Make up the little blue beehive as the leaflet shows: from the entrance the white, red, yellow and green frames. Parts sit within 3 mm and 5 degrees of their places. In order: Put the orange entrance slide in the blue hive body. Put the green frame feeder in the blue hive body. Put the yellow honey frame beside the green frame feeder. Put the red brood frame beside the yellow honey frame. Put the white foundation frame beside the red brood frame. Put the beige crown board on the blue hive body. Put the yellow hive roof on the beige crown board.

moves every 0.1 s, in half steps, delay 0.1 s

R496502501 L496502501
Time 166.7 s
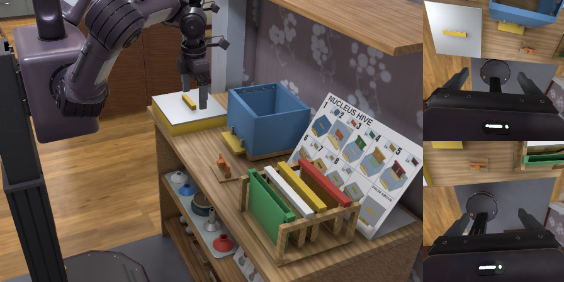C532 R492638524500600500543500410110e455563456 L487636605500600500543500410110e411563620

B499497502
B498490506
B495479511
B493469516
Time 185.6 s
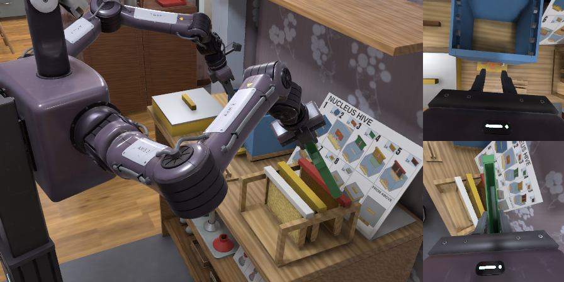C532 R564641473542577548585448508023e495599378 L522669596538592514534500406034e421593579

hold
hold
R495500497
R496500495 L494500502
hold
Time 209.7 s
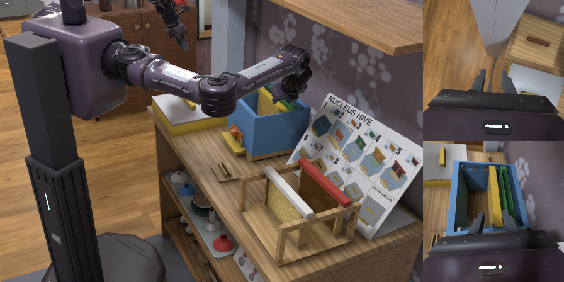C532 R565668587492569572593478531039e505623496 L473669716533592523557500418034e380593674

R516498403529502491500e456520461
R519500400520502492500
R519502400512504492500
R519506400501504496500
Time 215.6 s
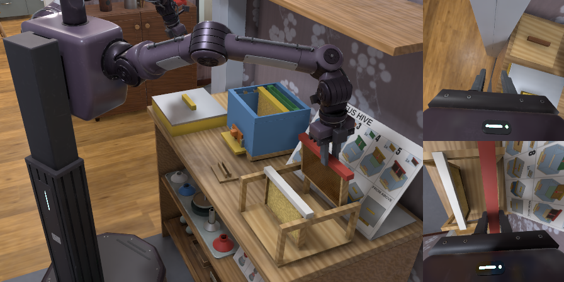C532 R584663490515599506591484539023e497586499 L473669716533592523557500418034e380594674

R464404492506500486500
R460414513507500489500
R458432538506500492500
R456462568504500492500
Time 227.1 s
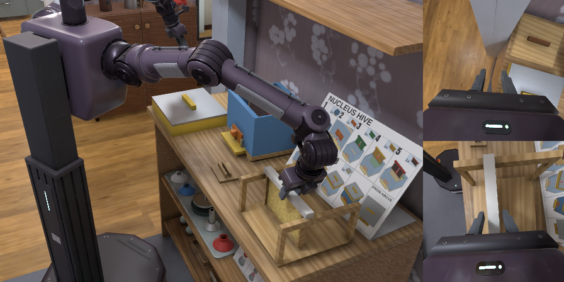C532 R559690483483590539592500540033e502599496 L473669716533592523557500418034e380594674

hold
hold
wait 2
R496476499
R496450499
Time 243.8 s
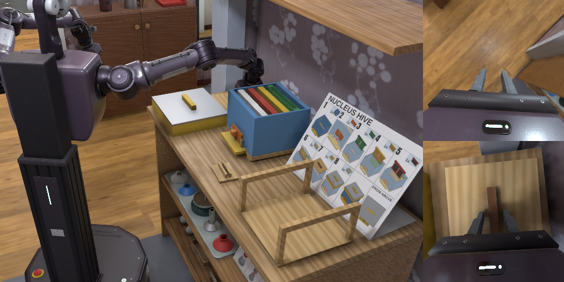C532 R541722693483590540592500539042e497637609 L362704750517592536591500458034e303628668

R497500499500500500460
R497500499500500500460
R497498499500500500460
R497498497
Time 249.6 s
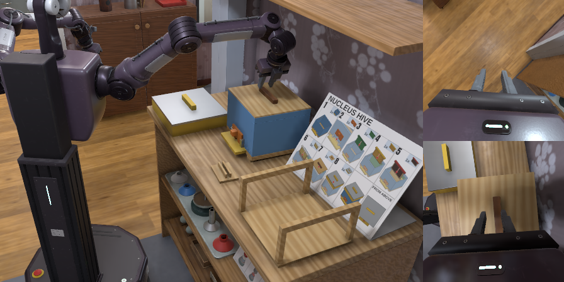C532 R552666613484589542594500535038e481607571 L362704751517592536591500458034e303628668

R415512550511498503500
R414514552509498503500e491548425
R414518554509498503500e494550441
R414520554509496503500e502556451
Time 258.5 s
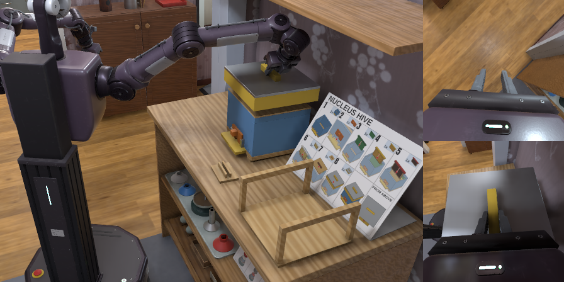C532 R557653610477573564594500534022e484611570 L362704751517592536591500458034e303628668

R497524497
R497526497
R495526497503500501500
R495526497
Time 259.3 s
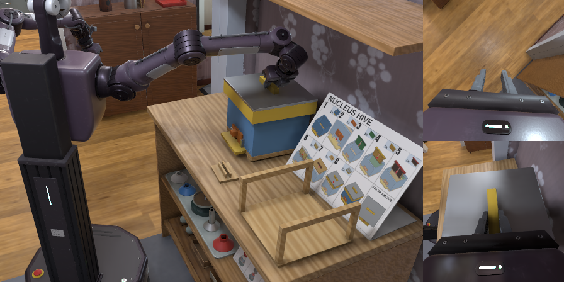C532 R557666610477573564594500534022e486616565 L362704750517592536591500458034e303628668

hold
R497502497
hold
hold
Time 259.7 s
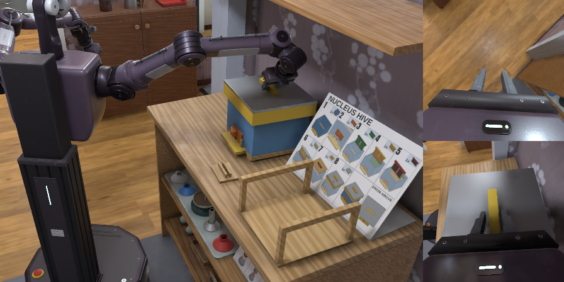C532 R556667610477573564594500534034e486616565 L362704751517592536591500458034e303628668

hold
hold
R497478497
R494458500501500497526
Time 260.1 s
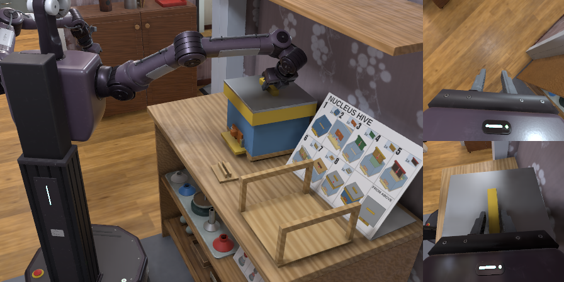C532 R557665609476573564594500534034e486615566 L362704750517592536591500458034e303628668

R479446507505500494500
R463446516512500490500
R452464521517500486500
R444484522521500485500
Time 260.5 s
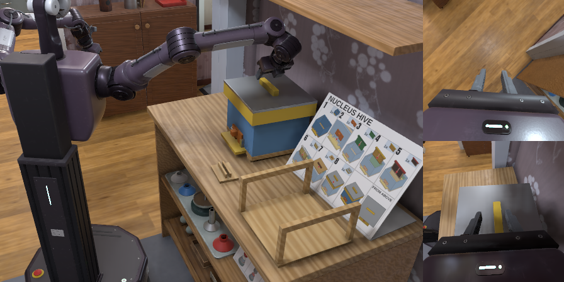C532 R551655612481570569594493534059e482612561 L362705751517592536591500458034e303628668

R439492525521498485500e469568394
R430488530520498483500e465584400
R419482536521500485500
R411480536515500489500
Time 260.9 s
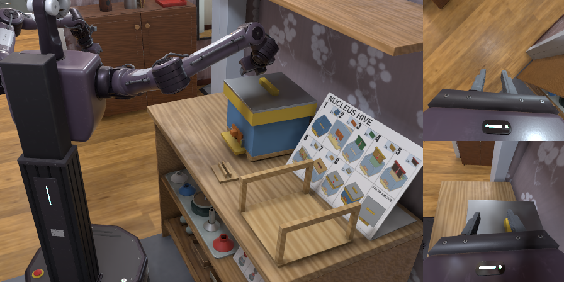C532 R535652620489559580592474531060e472632533 L362704750517592536591500458034e303628668

R409480537
R408480533497498503500
R404478528490498509500
R404476522482500516500
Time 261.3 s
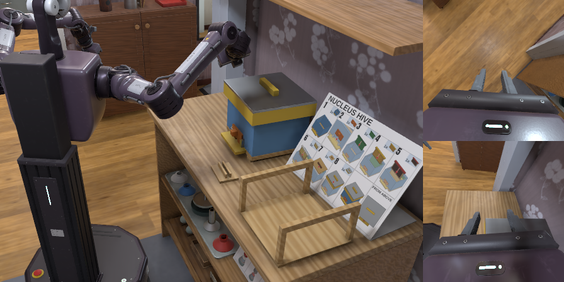C532 R515647628489560579592475531060e469641528 L362704751517592536591500458034e304628668

R408476514477500520500
R419478511477498520500
R433482506478498517500
R451488503481498514500
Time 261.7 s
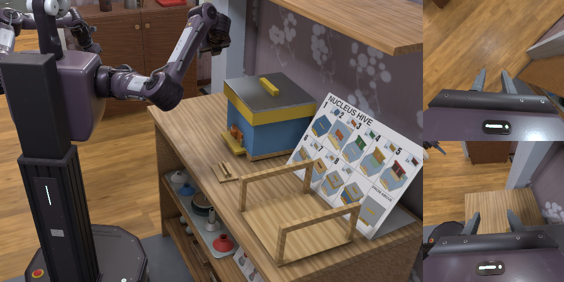C532 R499643631482570570594491533060e469635530 L362704750517592536591500458034e304628668

R467492502488498510500
R483496499495500506500
Re497490503
R497500497
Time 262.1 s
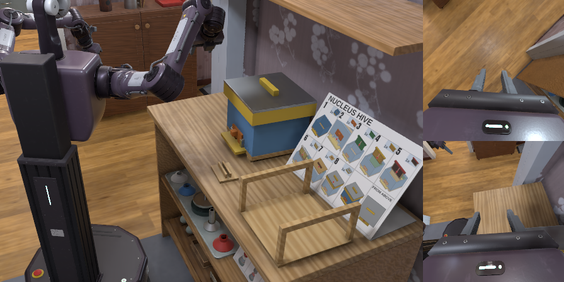C532 R493641631477573564594500534060e469629532 L362704750517592536591500458034e304628668

hold
hold
hold
hold
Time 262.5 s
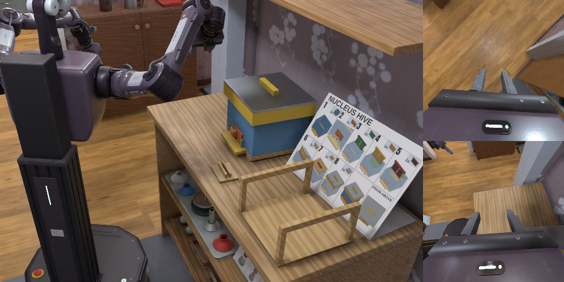C532 R493641631477573564594500534060e469629532 L362704751517592536591500458034e303628668

hold
hold
hold
hold
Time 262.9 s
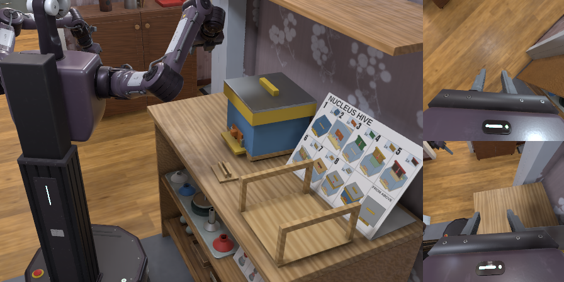C532 R493641631477573564594500534060e469629532 L362704750517592536591500458034e303628668

hold
hold
hold
hold
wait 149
done
